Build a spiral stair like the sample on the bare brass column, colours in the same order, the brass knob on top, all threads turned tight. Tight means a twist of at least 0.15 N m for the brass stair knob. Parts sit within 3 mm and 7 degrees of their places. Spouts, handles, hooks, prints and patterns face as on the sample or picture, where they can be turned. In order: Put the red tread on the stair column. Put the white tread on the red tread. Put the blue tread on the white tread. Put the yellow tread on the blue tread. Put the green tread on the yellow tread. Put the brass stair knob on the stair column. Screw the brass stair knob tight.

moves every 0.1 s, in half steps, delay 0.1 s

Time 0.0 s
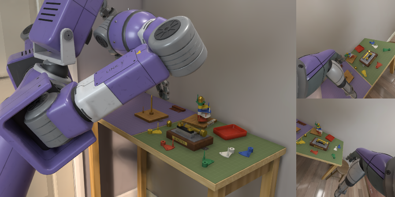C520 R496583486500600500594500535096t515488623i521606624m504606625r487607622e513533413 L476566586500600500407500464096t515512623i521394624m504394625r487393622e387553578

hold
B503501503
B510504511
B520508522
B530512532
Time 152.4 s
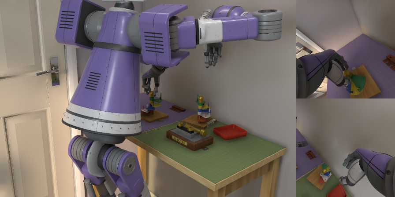C520 R566584606500600500555500584035t515522624i524572625m507572625r490540566e594533522 L502628640500600501566500425025t515473624i524433625m506434625r490460566e452564646

L500502500500508500500t501498500i500504500m500505500e502480505
L500500500500516500500t501501500i500504500m500505500
L497500501498526499500m501500500
L498500499498544499500i500504500m500499499
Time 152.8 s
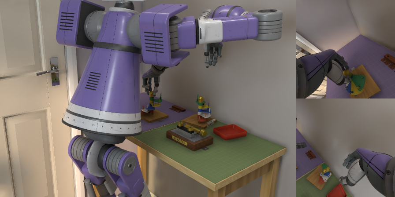C520 R566584606500600500555500584035t515522624i524572625m507572625r490540566e594533522 L502628640500600500559500419020t515472625i524437625m506438626r490460566e451561647

L500500500500562500500t500495499i500501500m500503499
L500500500500578500500t500490498i499503499m500506498r500499498e460464516
L500500500500588500500t501485496i499505498m500508497r500500497
L498500499500590500500t500485496i499506498r500500497
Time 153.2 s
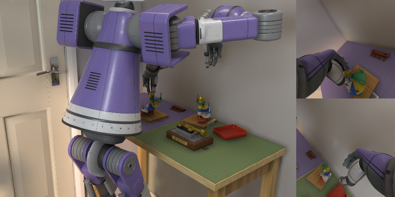C520 R566584606500600499555501584035t515522624i524572625m507572625r490540566e594534522 L502628640500600500504500400017t516471624i523438625m506439625r490459564e442554650

L498500499500592500500i499506498m499508497r500500497
L500500500500592500500r500500497
L498500499498592499500i499507498e420464497
L498500499498592499500r500499497
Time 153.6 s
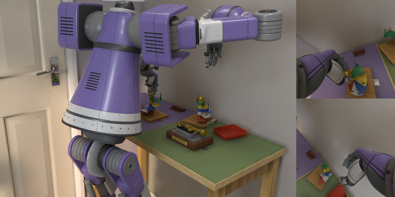C520 R566584606500600500555500584035t515522624i524572625m507572625r490540566e594534522 L502628640500600500439500421016t516470624i524438625m506439625r490460560e425547650

L497500501498592499500e434474489
L497502501498584499500e453482489
L497502501500574500500r500499498e475482493
L497500501500552500500e491484497
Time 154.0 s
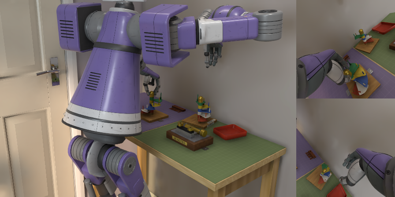C520 R566584606500600500555500584035t515522624i524572625m507572625r490540566e594533522 L502628640499600501404500474016t516469624i524438625m506439625r490458558e415542649

L497500501498534499500e500486500
L499500502497518501500r500499499
hold
hold
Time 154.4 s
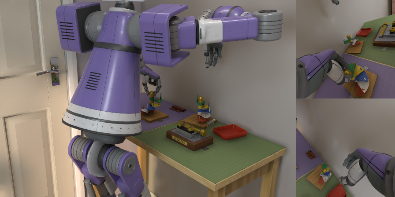C520 R566584606500600500555500584035t515522624i524572625m507572625r490540566e594533522 L502628640500600500400500491016t516470624i524438625m506439625r490457556e416539649

hold
L497500501500496500500t499491497i499506498m500507497e491512497
Lt500497499i500502499m500502499e489518496
Lt500501500i500499500m500499500
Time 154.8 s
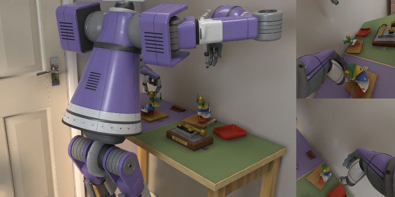C520 R566584606500600500555500584035t515522624i524572625m507572625r490540566e594533522 L502628640500600500401500490017t516470624i524438625m506438626r490457556e415541648

L499500502499494502500t500501500i500499500m500499500e494512498
L500500500499488502500t500502500i500498500m500499500
L499502502498482499500t500502500i500498500m500498500
L499502502498476499500t500503500i500497500m500497500
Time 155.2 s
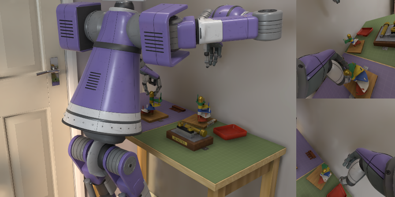C520 R566584606500600500554500584035t515522624i524572625m507572625r490540566e594533522 L502628640500600500402500482022t516472624i524435625m506436626r490457556e413544648

L500500500500468500500t500502500
L501500498502452501500i500498500r500500501
L500500500500434500500m500498500r500502504
L500500500500418500500t499500500r500501505e535540504
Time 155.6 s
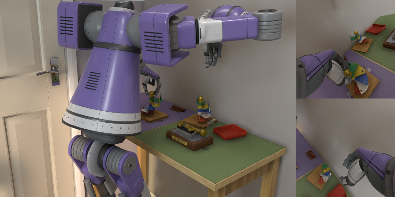C520 R566584606500600500555500584035t515522624i524572625m507572625r490540566e594533522 L502628640499600499414499448026t516474624i524432626m506433626r490457557e413552647

L502500501500406500500r500501505
L502500501502400501500r500501505e578544507
L503500499502402501500m501500499r500501505e590538505
L503502499502402501500e594534500
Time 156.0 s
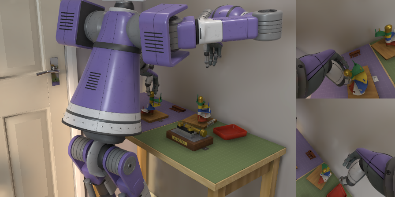C520 R566584606500600500555500584035t515522624i524572625m507572625r490540566e594533522 L502628640500600499462499408027t515474624i524432626m506432626r490459563e428561648

L501502498499402502500
L501500498499402502500e586520491
L501502498499402502500e589486496
L502500501501410503500e579464499
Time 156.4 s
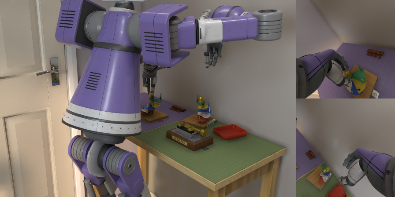C520 R566584606500600499555500584035t515522624i524572625m507572625r490540566e594533522 L502628640501600500534499406027t515474624i524432626m507432625r490459566e446565647

L502498501501420503500e565458498
L500500500499442502500e545466499
L500500500500462500500e526478499
L500500500500480500500
